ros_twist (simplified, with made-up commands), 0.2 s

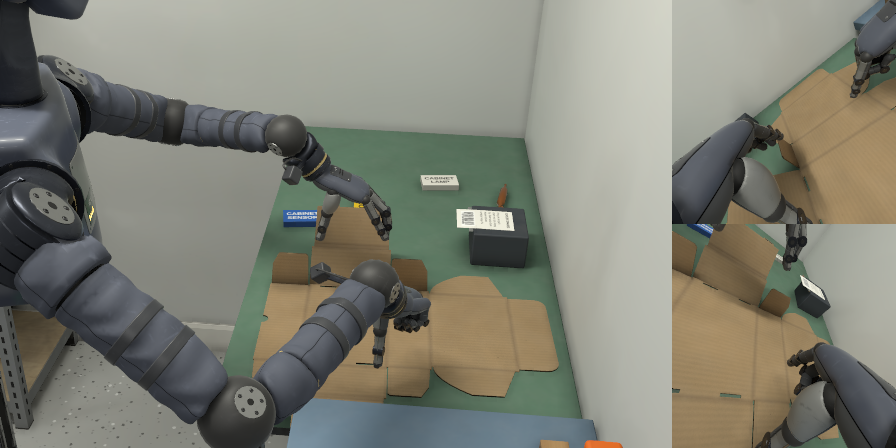R 586 -58 872, 5 7 -100, 63 77 9, 71, tips 15 -12 123, 15 105 124, 6 44 75, -10 40 67, -22 38 63. L 564 163 947, 9 -1 -100, -96 27 -9, 96, tips 15 12 123, 21 -106 124, 4 -106 125, -12 -106 122, -28 -104 102. Base. Camera 240 -1197 1785, 18 84 -50, 98 -20 2

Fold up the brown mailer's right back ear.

right_twist: {linear: {x: 0.000, y: 0.000, z: 0.000}, angular: {x: 0.00, y: 0.00, z: 0.00}}
right_gripper: {position: 0.071}
right_thumb: {thumb_x: 0.000, thumb_y: 0.010, thumb_z: 0.001}
right_index: {index_x: 0.000, index_y: -0.012, index_z: 0.002}
right_middle: {middle_x: 0.000, middle_y: 0.000, middle_z: 0.000}
right_ring: {ring_x: 0.000, ring_y: 0.000, ring_z: 0.000}
right_little: {little_x: 0.003, little_y: 0.003, little_z: -0.006}
left_twist: {linear: {x: 0.000, y: 0.000, z: 0.000}, angular: {x: 0.00, y: 0.00, z: 0.00}}
left_gripper: {position: 0.096}
left_thumb: {thumb_x: 0.001, thumb_y: -0.010, thumb_z: 0.004}
left_index: {index_x: 0.000, index_y: 0.005, index_z: 0.000}
left_middle: {middle_x: 0.001, middle_y: 0.005, middle_z: -0.003}
left_ring: {ring_x: 0.000, ring_y: 0.000, ring_z: 0.000}
left_little: {little_x: 0.000, little_y: 0.000, little_z: 0.000}
cmd_vel: {linear: {x: 0.000, y: 0.000}, angular: {z: 0.00}}
